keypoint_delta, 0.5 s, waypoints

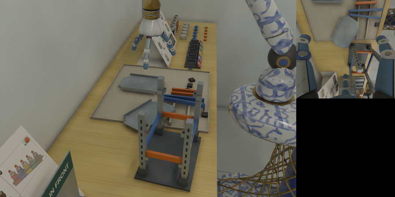R 11 446 974, 0 100 2, 72 1 -69, 142, tips 0 -95 140, 76 44 144, -76 44 144. Base. Camera 749, 0 55 84, 100 0 0

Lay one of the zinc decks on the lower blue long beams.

R500533500505503493498497500t500514506i494497503m506497503
